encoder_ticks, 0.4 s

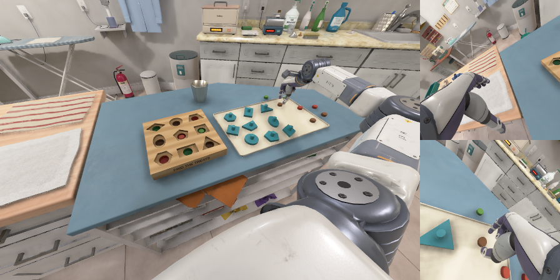R joints 62 88 -61 66 -97 54 -171, 486 -744 986, 0 0 -100, 87 -49 0, 22, tips 15 21 125, 15 73 125, 6 44 74, -10 41 66, -22 39 60. L joints 131 51 -94 104 -88 88 -127, 524 219 1253, 0 0 -100, -100 0 0, 96, tips 15 12 123, 21 -106 124, 4 -106 125, -13 -107 122, -28 -104 102. Torso joints 680. Base. Camera 117 -43 1392, 58 -37 -73, -53 -84 0
2755,3051,1357,2797,950,2665,98,22,15,21,125,15,73,125,6,44,74,-10,41,66,-22,39,60,3535,2626,975,3227,1047,3050,600,96,15,12,123,21,-106,124,4,-106,125,-13,-107,122,-28,-104,102,680,0,0,2048

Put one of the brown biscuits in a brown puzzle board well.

2729,3052,1339,2798,963,2625,103,13,15,28,125,15,68,125,6,44,74,-10,41,66,-21,39,59,3535,2626,975,3227,1047,3050,600,96,15,12,123,21,-106,124,4,-106,125,-13,-107,122,-28,-104,102,680,0,0,2048
